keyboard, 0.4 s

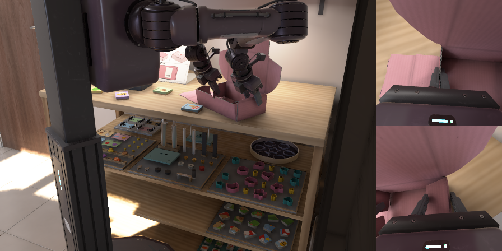R 244 444 1262, 38 83 41, 57 13 -81, 55. L 118 466 1423, 43 85 32, 60 0 -80, 2. Base. Camera 506, 0 40 92, 100 0 0

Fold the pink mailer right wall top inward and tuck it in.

R> x1 L> x2
